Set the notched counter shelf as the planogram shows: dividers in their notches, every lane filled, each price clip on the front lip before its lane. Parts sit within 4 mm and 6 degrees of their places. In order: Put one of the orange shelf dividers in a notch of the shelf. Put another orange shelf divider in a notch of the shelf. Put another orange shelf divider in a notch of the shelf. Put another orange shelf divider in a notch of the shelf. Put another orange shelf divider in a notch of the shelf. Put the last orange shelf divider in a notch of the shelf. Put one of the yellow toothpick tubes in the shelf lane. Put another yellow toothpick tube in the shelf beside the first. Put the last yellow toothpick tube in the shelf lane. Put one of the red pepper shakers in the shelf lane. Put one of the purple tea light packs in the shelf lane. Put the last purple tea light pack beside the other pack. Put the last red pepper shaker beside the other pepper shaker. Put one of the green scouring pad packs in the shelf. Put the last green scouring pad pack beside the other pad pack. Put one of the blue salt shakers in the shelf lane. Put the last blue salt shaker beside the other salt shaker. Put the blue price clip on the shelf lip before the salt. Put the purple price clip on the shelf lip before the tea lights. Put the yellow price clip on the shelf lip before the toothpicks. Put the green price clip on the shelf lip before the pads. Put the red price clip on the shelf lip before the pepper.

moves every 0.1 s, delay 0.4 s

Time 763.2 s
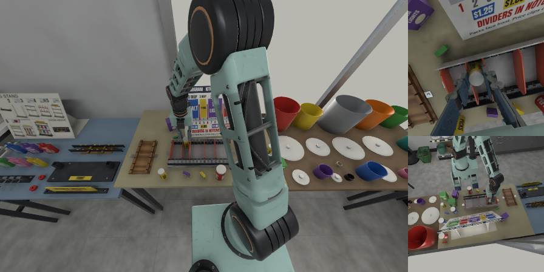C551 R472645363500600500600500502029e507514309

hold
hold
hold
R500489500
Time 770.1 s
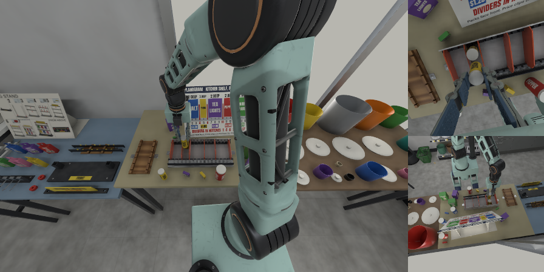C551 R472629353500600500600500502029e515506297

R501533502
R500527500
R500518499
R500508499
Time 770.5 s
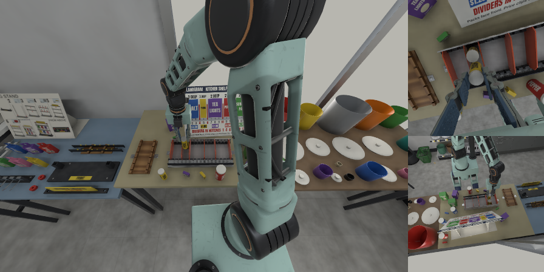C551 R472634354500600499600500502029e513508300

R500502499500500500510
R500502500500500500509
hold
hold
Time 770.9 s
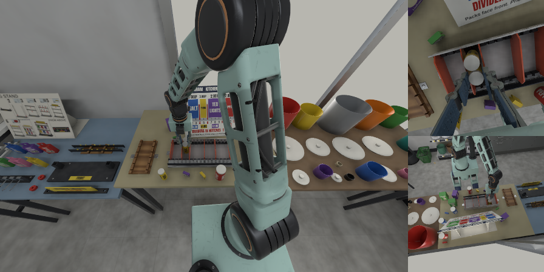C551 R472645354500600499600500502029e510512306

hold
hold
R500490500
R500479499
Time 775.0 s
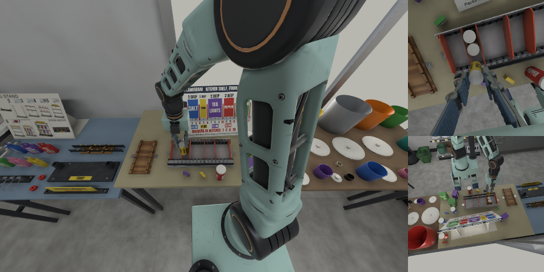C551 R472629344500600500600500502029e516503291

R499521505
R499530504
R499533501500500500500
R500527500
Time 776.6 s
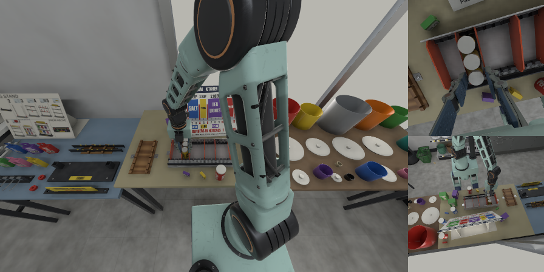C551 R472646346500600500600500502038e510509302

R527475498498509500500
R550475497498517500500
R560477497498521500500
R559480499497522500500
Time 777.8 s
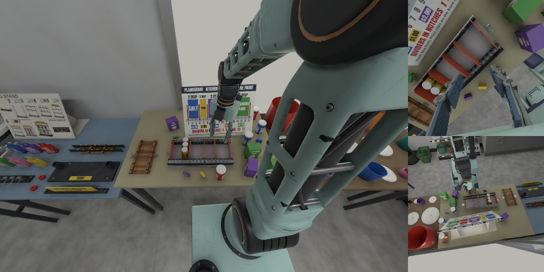C551 R518619349496600494584500445060e529499281

R547487533499525502500
R544488536499525502500
R541489541499526502500
R538490544500525502500
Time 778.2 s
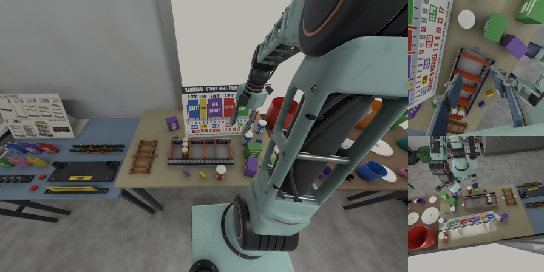C551 R541612360490599493557500418060e533501287

R534491547500524502500
R532493550500524502500
R528496553501524502500
R525497555502523502500
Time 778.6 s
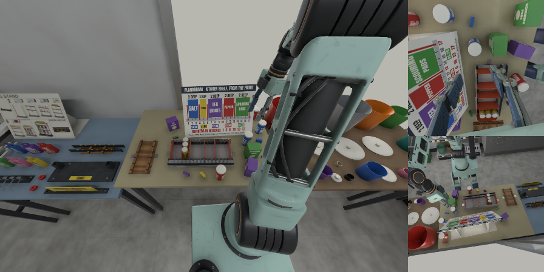C551 R560607377484599496522499402060e538506301

R522499556503522501500
R520504557503521501500
R515511553505519501500
R511519543507515500500
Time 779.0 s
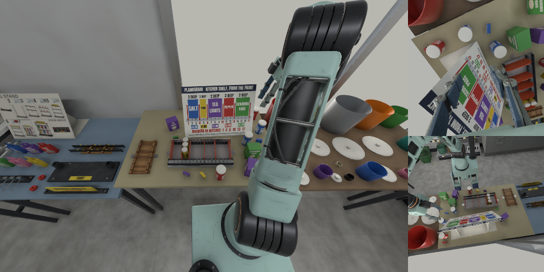C551 R573604399480598502486499401060e546519318

R506529527505510500500
R503540513501504500500
R500550505498501501500
R499552501498500501500
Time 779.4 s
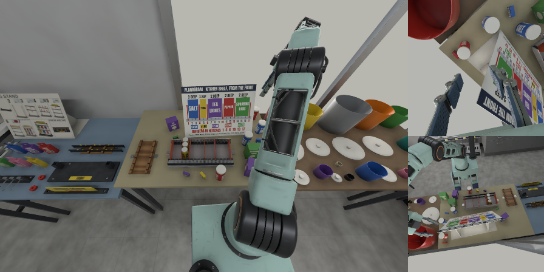C551 R581608423480597513455503411060e555541335

R500542500499500501500
R500527500
R500513500
hold
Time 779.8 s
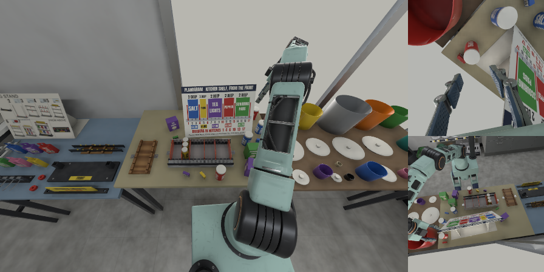C551 R581626427479597512452501412060e557548339

hold
hold
R502502501500508500504
R504505501500515500500
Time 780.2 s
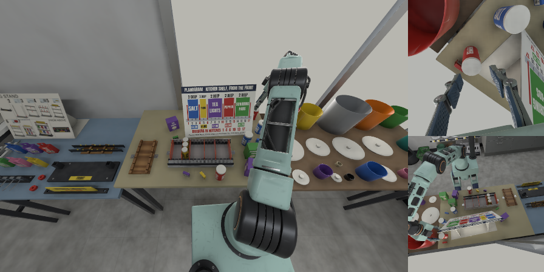C551 R581636427479597512452500412060e558553341

R504511501500517500500
R504516502500516500500
R502518502500510500500
R501516501500503500478
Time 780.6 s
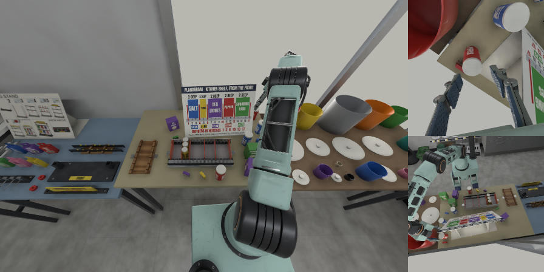C551 R582637427480597513445500416064e557552341

R500510500
hold
hold
R500498500500500499494
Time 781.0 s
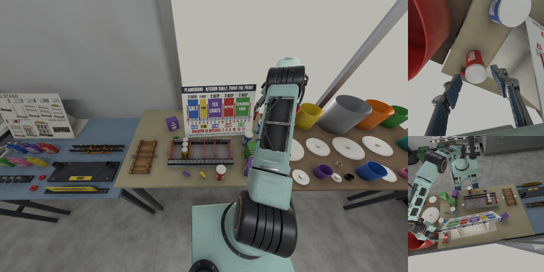C551 R583644427482597517431499428062e556552341

R500490500
R499479500
R500467500
R501460495500498500500
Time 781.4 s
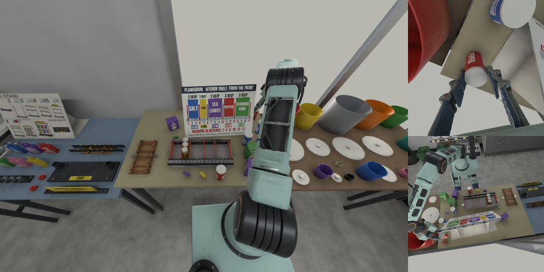C551 R583645427482597517431500428045e556552341

R504458472500491501500
R506462448500483501500
R505469438500478501500
R502479440498477500500
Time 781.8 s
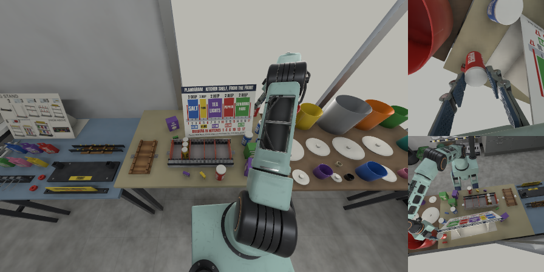C551 R583634427483597517431500428045e555549340

R500487442498475500500
R497490441498474501500
R492493442498472501500
R488496443499470501500
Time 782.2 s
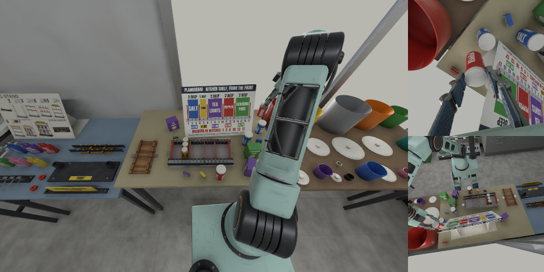C551 R586619407479597513451502413045e554530328

R481498447499469500500
R476500450499467500500
R468503457498465500500
R462505463498464501500
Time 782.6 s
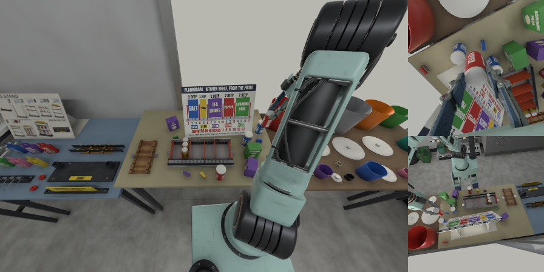C551 R583615378476597502495501400045e552514310

R455506471499465500500
R450507479499466500500
R447508488499467500500
R446508495499469501500
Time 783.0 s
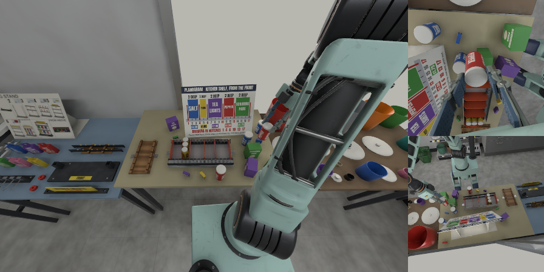C551 R573616361478597492538501408045e548508301

R444509501499471501500
R444509506500473501500
R443509511500475501500
R444508514500477500500
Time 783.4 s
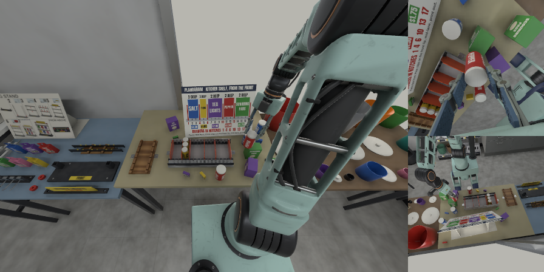C551 R551619352486597481579500438045e540504294

R446508516500479500500
R450507516500481501500
R463505513500486501500
R475504509501491501500
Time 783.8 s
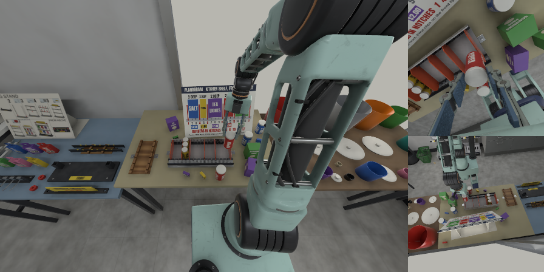C551 R526623355494597476597500474045e533505298

R487502505501495501500
hold
hold
hold
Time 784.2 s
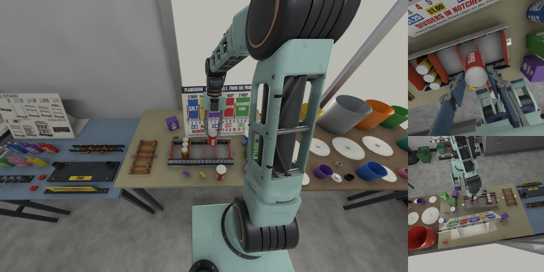C551 R506626361501597475600500501045e526510307

R501510502
R501521504
R501530503
R500532501
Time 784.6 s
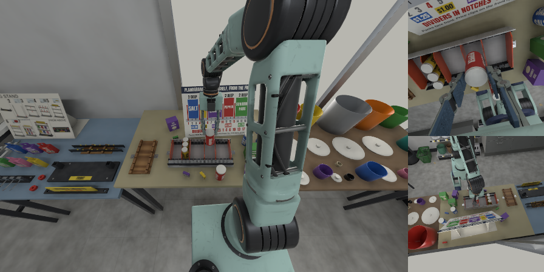C551 R505626361501597476600500502045e526510307

R500527500
R500517500
R500508500
R500502499500500500510
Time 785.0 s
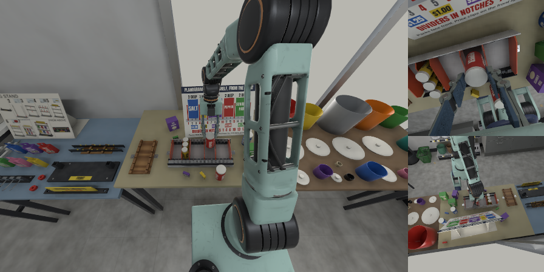C551 R505636362501597475600500502045e525513312

R499502500500500500509
hold
hold
hold
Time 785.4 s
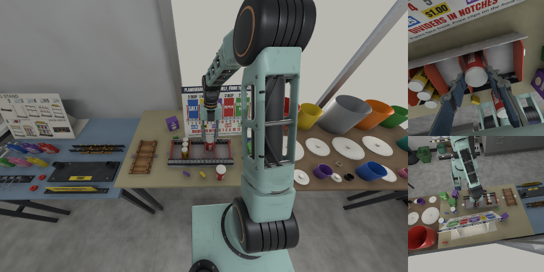C551 R505642362500597476600500502045e524516316

hold
R500489500
R500478500
R500474500
R496478501500502500510
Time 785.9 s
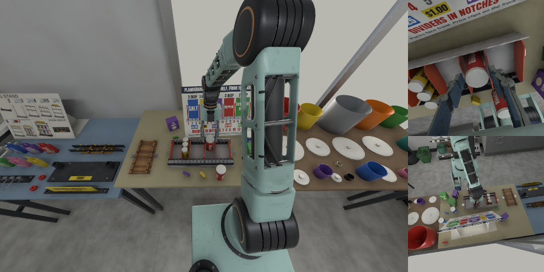C551 R505642362501597476600500502054e524516316

R472484509503512500500
R446489518505523499500
R437497524506527498500
R442504528506527498500
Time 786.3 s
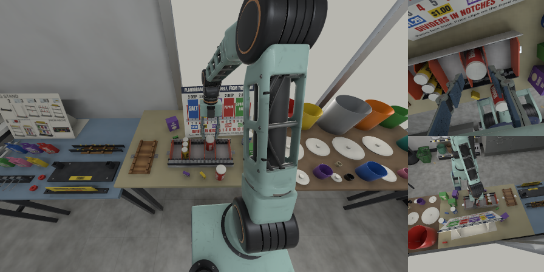C551 R505635362500597476600500502054e525513312

R447507532506528498500
R449509536506528498500
R452510540506527497500
R456511543506526497500
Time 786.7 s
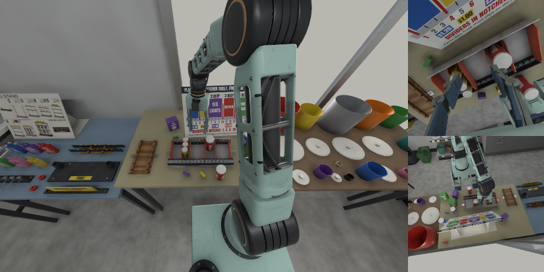C551 R486630369496598482597499475064e518514312

R460512545506526496500
R465512544505524496500
R474509536504518497500
R484507526503513498500
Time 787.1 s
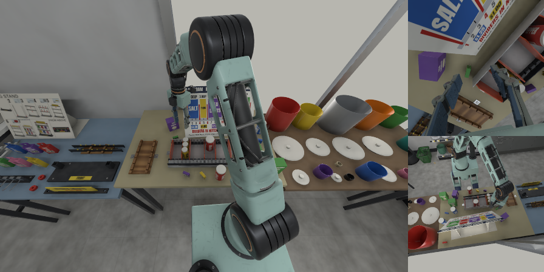C551 R463633383495600492578499438064e504524319

R493503514
hold
hold
hold
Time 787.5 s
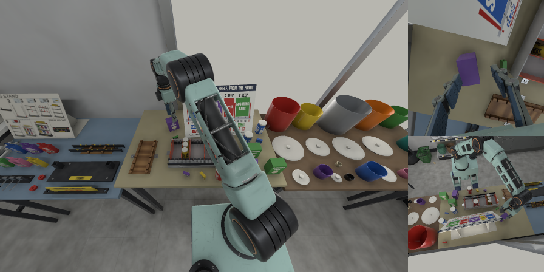C551 R448638400500600498553498415064e490543328

R501510498501501500500
R502519496
R501521497
R501518499500500500478
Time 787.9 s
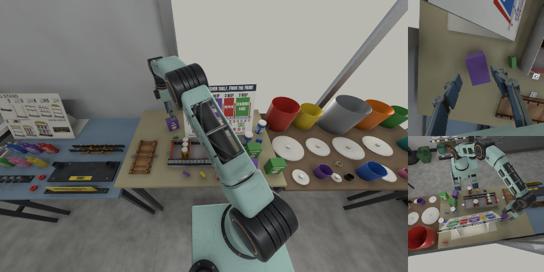C551 R446639404500600499548499412064e488547330

R500511500
hold
hold
R500499500500500500494
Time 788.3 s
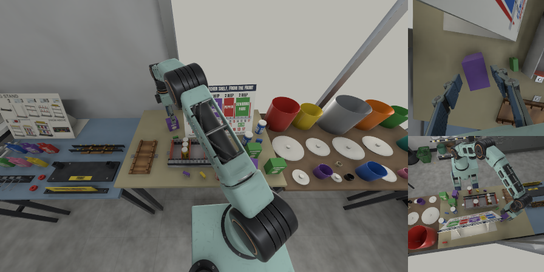C551 R446645403500600500547500412064e487547330

hold
R500498500
R500489500
R500478499
